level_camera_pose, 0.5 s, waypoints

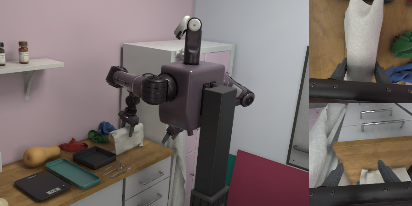R 124 724 1795, -38 87 32, -64 0 -77, 80. L -122 721 1862, -14 98 12, -75 -19 63, 56. Base. Camera 1708, 2 27 96, 100 -6 0
R531681699462587532436500423080 L470680716486598512425481563056 B500500500

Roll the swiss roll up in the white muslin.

R531681699462587532436500423081 L477686709489599510424485563053
